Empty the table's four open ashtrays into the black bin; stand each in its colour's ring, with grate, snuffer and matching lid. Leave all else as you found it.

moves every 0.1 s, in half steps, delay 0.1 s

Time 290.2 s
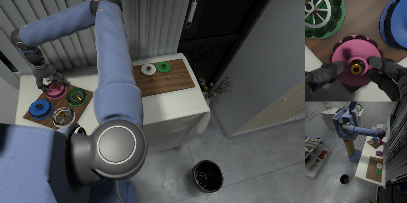C559 R361733413497600498414497448047t500465677i515534678m485534678e462603418

R502432498
R515424505
R535438511e539458500
R564462522e564470504
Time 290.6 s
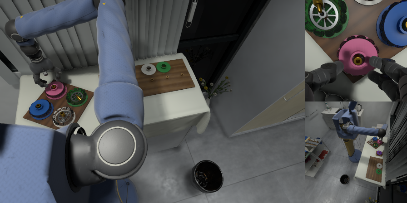C559 R365719415497600499414497448047t500464677i515534678m485534678e468594418

R590486533e585486506
R610500541e605496506
R621506543e613500502
R625506544e616498497
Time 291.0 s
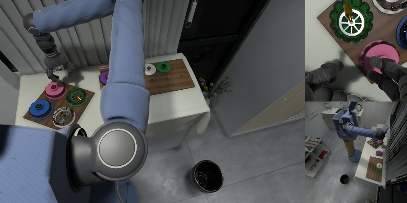C559 R387718423497600498414496448047t500464677i515534678m485534678e490592419

R625504544e613498492
R625504544e614502488
R623504545e609500482
R623504545e602496478
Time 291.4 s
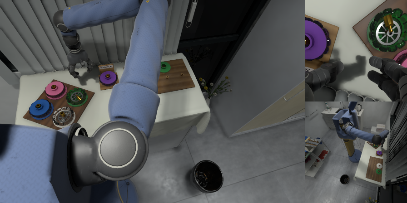C559 R414720433496600498414496448047t500464677i515534678m485534678e514591416

R623506545e601498474
R625504546e600504472
R625504546e598502468
R625504546e588504468
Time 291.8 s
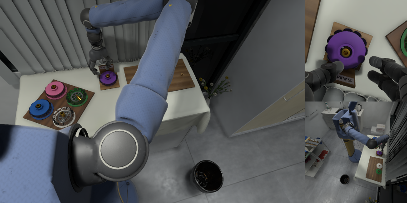C559 R441721443496600498414496448047t500464677i515534678m485534678e535590409

R625506544e585504465
R623502545e578504464
R625504544e574506463
R623502545e568506464
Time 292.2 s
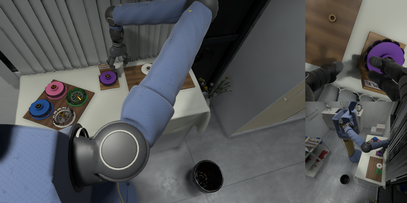C559 R468723452496600498414496448047t500464677i515534678m485534678e553590401

R625504544e562508465
R623504545e557508466
R623504545e547508470
R612502541e536508477
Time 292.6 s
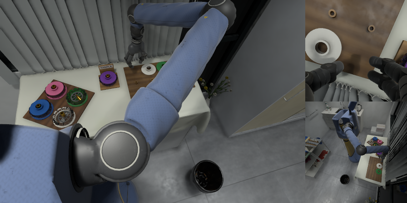C559 R494725462496600498415496448047t500464677i515534678m485534678e566591394

R596502534e531508480
R570502525e518508488
R546498515e511512494
R520496506e506518499
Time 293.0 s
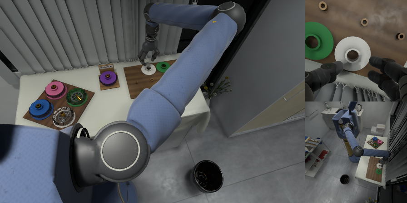C559 R511725468496600498414496448047t500464677i515534678m485534678e571592390

hold
hold
hold
hold
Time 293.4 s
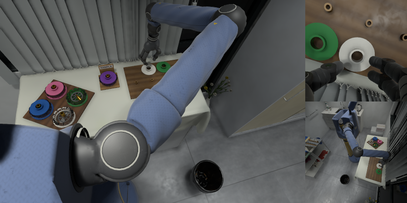C559 R512725469497600498414496448047t500464677i515534678m485534678e572593389

R500496498
hold
hold
R498494498
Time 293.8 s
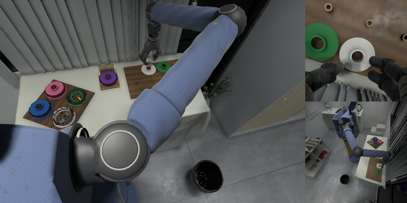C559 R512725469497600498414496448047t500464677i515534678m485534678e572593389

hold
R498496498
hold
hold
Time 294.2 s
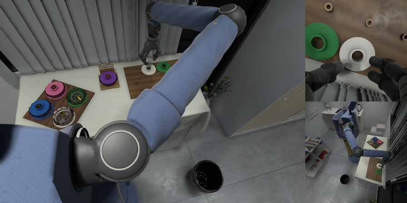C559 R512725469497600498414497448047t500464677i515534678m485534678e572593390

R499506496
R497520496
R497546495
R497566495
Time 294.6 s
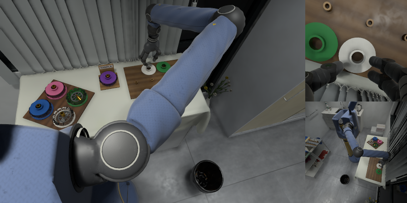C559 R512730469497600498414496448047t500464677i515534678m485534678e571596390

R497566495
R498548498
R498526498
R499514496
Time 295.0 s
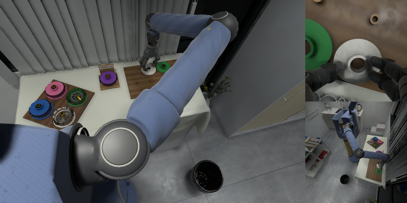C559 R512742468497600498414496448047t500464677i515534678m485534678e570603392

R497504496e493506505
Re493502505
Rt500499500
hold
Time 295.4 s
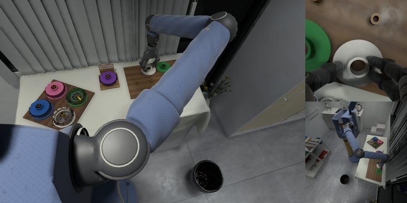C559 R512743468497600498414497448047t500465676i515534678m485534678e569602393

hold
R500500498t500502500i500496500m500497500
R500502498t500504500i500495500m500495500
Ri500495500
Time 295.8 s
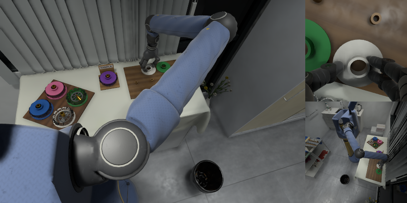C559 R512743468497600499414497448044t500466676i515532678m485533678e569602393

Rt500504501i500499500m500501500
Rm500501500
Rt500504501
Rt500505500
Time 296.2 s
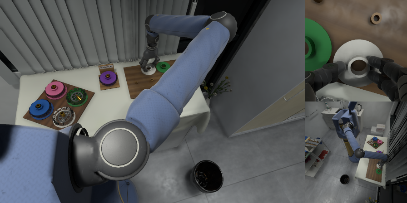C559 R512743468498600499414497448042t500469677i515533679m485533678e569602393

Rt500505500
Rt500505500i500499500
Rt500505500
Rt500505500
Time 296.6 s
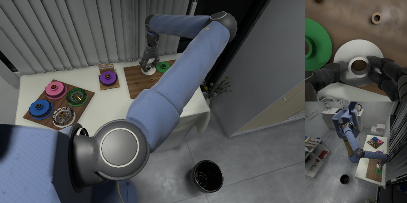C559 R512743468498600499414498448038t500473677i515533679m485534678e569602393

R497496496t500505500
R497484496t500505500
R497460496t500502499i500496499m500497499
R497430495t500505498i500493498m500494499
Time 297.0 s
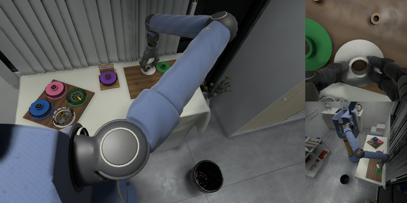C559 R512740469497600498414497448036t500476677i515533679m485534678e570601392

R487420484t500508497i500490498m500491498e506464491
R468430472t500510496i500491498
R444452454i500491498m500492498
R420474436t500511496
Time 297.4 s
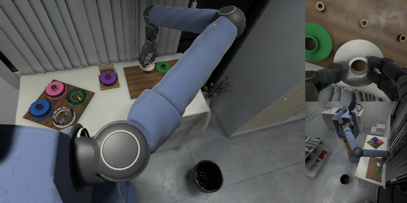C559 R505726463497600499414497448034t500476676i515531678m485532678e572594389

R403488423t500510497e480496514
R395492415e477494517
R393490411e473498520
R392490409e464506525
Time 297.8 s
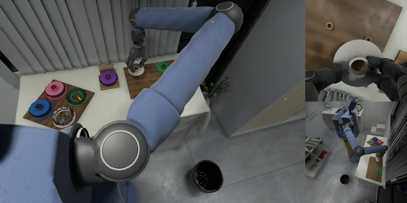C559 R484724447497600499414497448034t500476676i515531678m485532678e567592393

R393490411e459504529
R393492413e451502532
R393492413e447500533
R393492413e436506537
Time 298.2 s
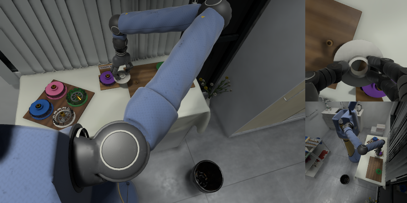C559 R462723429497600499414497449034t500476676i515531678m485532678e557592399

R393492411e430506538
R391492412e424504540
R393492411e414504538
R393490413e407506537
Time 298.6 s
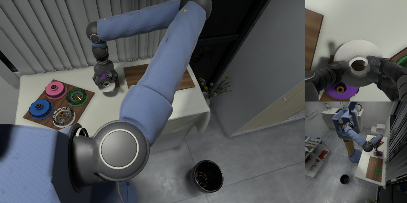C559 R440722411497600499414497449034t500476676i515531678m485532678e539592408

R393492411e401508536
R393492413e394506533
R395492411e387508529
R395492411e385508525
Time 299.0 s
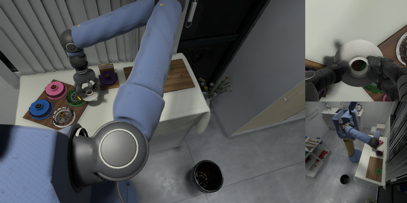C559 R417721393498600499414497449034t500476676i515531678m485532678e515592416

R393490411e375508519
R393492413e374506513
R402492419
R415492429
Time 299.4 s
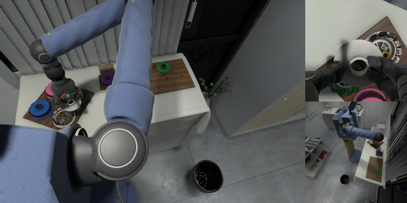C559 R395719375498600499414497449034t500476676i515531678m485532678e487593419

R436494445
R458496463
R478498480
hold
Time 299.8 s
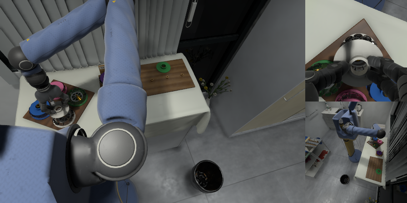C559 R386719367497600498414497449034t500476676i515531678m485532678e474594418

hold
hold
hold
hold
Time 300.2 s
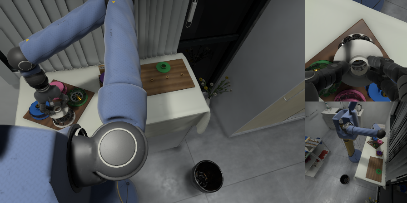C559 R385719367497600498414497448034t500476676i515531678m485532678e474594418

hold
R497498496
hold
hold
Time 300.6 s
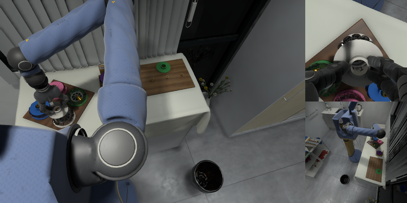C559 R385719367497600498414496448034t500476676i515531678m485532678e474595418

hold
R499514496
R501532496
R502552498e496538503
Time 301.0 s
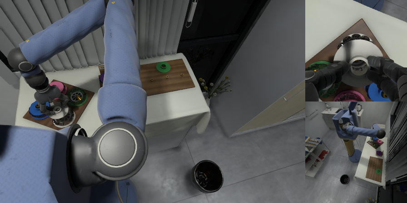C559 R385722367497600498414496448034t500476676i515531678m485532678e473597419

R502560498e499542504
R500552498
R497538496
R497524496
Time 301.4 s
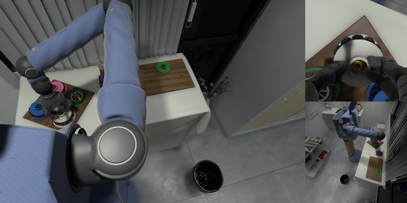C559 R386733367497600498414497448034t500476676i515531678m485532678e472605419

R499512496
R500504498
hold
hold
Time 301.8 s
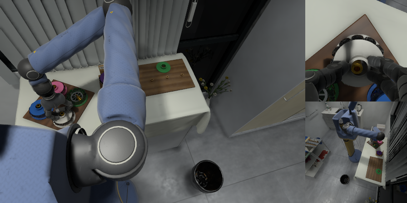C559 R386735367497600498414497448033t500476676i515532678m485532678e471606419

Rt500507498i500494499m500495499
R500498498t500502500i500499500m500499500
Rt500499500i500501500m500501500
Rt500497500i500502500m500502500
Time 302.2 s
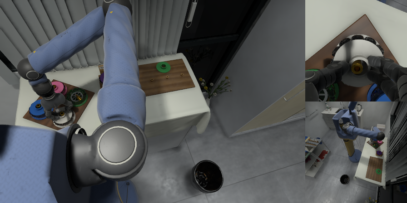C559 R386735367497600498414497448035t500475677i515533679m485533678e472606419

Rt500496500i500503500m500503500
Rt500492500i500505500m500505500
Rt500489500
R498490498t500488500i500500499m500501500
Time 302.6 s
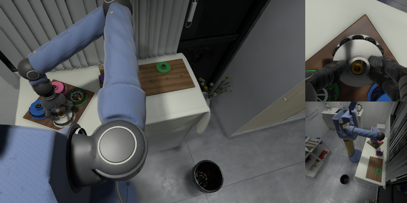C559 R386735367497600498414497448046t500469676i515537679m485537678e472606419

R498478498t500490500i500498499m500497499
R500456498t500497501m500497500
R502432498t500502500
R511426506i500499500e535442499
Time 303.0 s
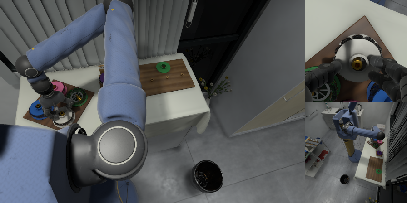C559 R386726367497600498414496449052t500461677i515535678m485535678e474600419

R528440519t500503500e551448498
R554462538e584466500
R579484558e614486500
R598500570e634498496
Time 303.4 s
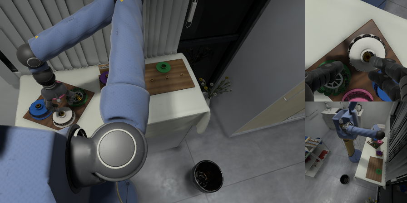C559 R397718375497600498414496448048t500464677i515535678m485535678e489592419

R607506575e640500488
R609506576e641498480
R607504577e635500473
R605502577e632500468
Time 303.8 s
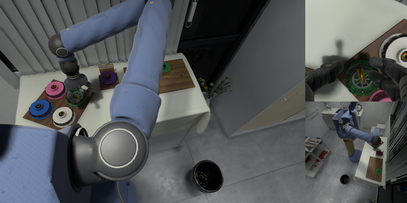C559 R420719391496600498414496448048t500464677i515535678m485535678e519592415

R607502577e627500462
R607504577e618502458
R609504578e615502455
R609504576e605504453
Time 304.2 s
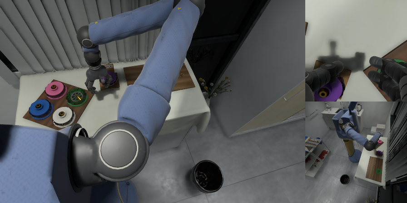C559 R443721408496600498415496448048t500464677i515535678m485535678e544592406

R607502577e595504453
R607504577e584506453
R607502577e575506455
R607502577e567508456
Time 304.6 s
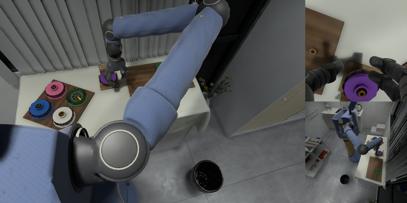C559 R467722424496600498415496448048t500464677i515535678m485535678e563592396

R607502577e563506457
R609504576e553506461
R607502579e544504467
R607502579e535506473
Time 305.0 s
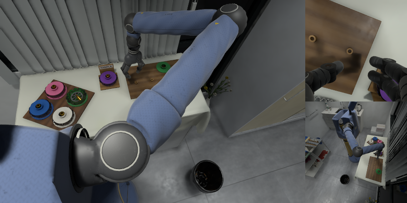C559 R490723441496600497415495448048t500464677i515535678m485535678e574593387

R607502577e528508478
R607502577e521510484
R607502577e514508489
R607504575e507508495
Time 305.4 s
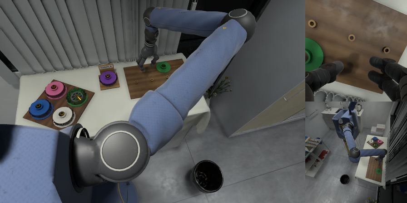C559 R513724457496600497415495448048t500464677i515535678m485535678e579594383

R605502575e498508502
R596502571e493510507
R581500559e488510513
R560500543e490508510
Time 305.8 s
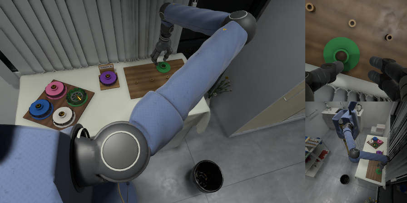C559 R534726472496600497415495448048t500464677i515535678m485535678e579595383

R538498527
R516498511
R504496501
R500496498
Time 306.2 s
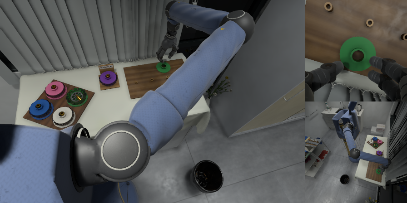C559 R540726476497600498414496448048t500464677i515535678m485535678e579595384

hold
hold
hold
hold
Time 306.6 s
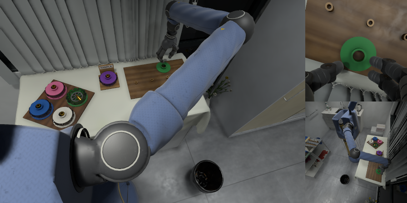C559 R540726476497600498414497448048t500464677i515535678m485535678e579595384

R496494499
hold
hold
hold
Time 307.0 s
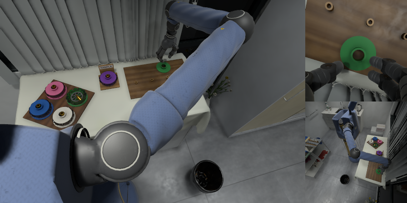C559 R540726477497600498414497448048t500464677i515535678m485535678e578595384

R497512495e497526507
R496530493e503544504
R498554490
R498568490
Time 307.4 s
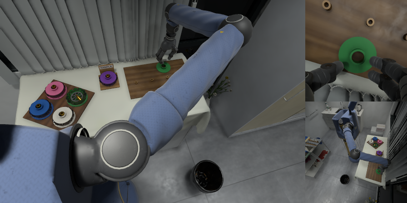C559 R539732476497600498414497448048t500464677i515535678m485535678e579601385

R496560493
R497542495
R497522496
R497512495
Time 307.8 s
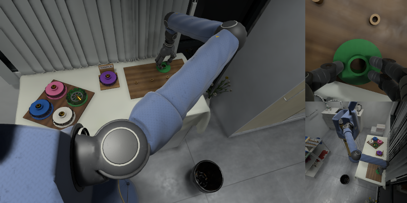C559 R539743475497600498414497448048t500464676i515535678m485535678e578606386

hold
hold
R500502498
hold
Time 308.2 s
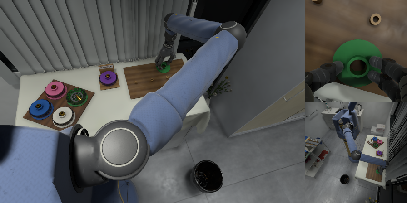C559 R539743475498600499414497448048t500464676i515535678m485535678e578607386

hold
Rt500504500i500496500m500495500
hold
Rt500504500i500496500m500495500
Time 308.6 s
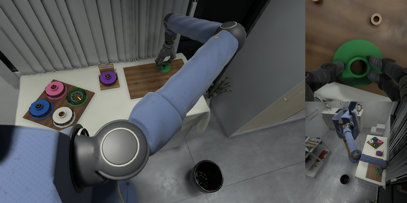C559 R539743475498600499414498448044t500466676i515533678m485532678e578607386

Rt500504500i500501500m500500499
Rt500504500i500501500
Rt500504500
Rt500504500
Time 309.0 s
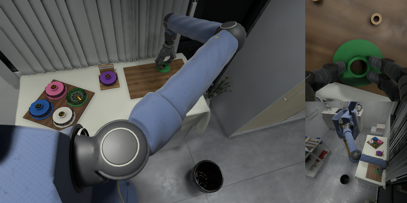C559 R539743475498600499414498448041t500469676i515533678m485533678e578607386

Rt500504500m500501500
Rt500504500
Rt500504500
Rt500503500
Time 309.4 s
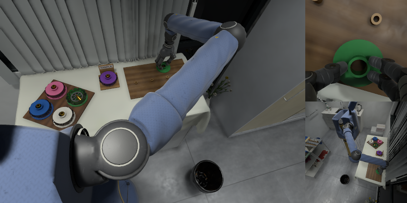C559 R539743475498600499414497448037t500473676i515533678m485533678e578607386

Rt500499500i500499500
Rt500502499i500496499m500497499
Rt500505499i500493499m500493499
Rt500507498i500492498
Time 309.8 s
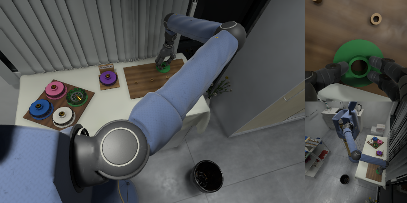C559 R539743475498600499414497448036t500474675i515533678m485533677e578607386

hold
Rt500507498i500492498m500494499
hold
hold
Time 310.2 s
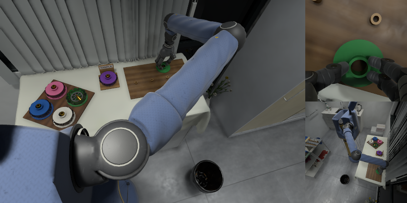C559 R539743475497600499414497448034t500475675i515532678m485532678e578607386

hold
R499488496
R499472496
R497444496
